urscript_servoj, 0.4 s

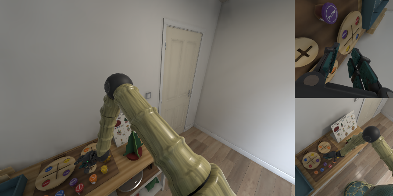R joints 118 -9 19 106 -36 38 88, 758 159 124, 49 66 -56, 35 44 83, 33. Torso joints 805. Camera 133 -45 829, 81 -43 -40, -47 -88 0
servoj([2.0648, -0.1581, 0.3265, 1.8489, -0.6242, 0.6699, 1.5278])
rq_move(180)
set_torso([0.805])

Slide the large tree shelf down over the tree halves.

servoj([1.9896, -0.1812, 0.3515, 1.7645, -0.6734, 0.6761, 1.5064])
